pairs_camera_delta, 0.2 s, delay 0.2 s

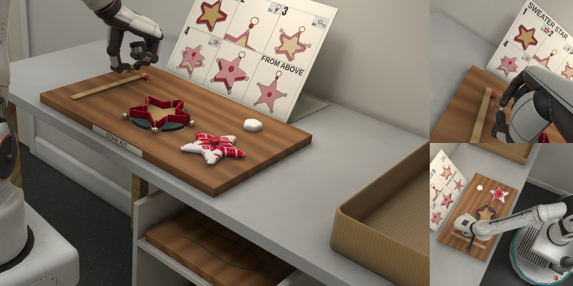R -202 -176 1539, -6 86 50, 78 -27 57, 1, tips 24 50 154, 26 82 156, 9 63 94, -14 59 84, -30 57 76. Camera 656, 8 -88 -47

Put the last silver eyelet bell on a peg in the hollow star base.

position x=+5 y=+8 z=-14 rotation rx=-4.1 ry=+25.5 rz=+17.1 grip=-1 thumb thumb_x=+1 thumb_y=+3 thumb_z=+0 index index_x=+0 index_y=-2 index_z=-1 middle middle_x=+0 middle_y=+0 middle_z=+0 ring ring_x=+0 ring_y=+0 ring_z=+0 little little_x=+1 little_y=+0 little_z=+0
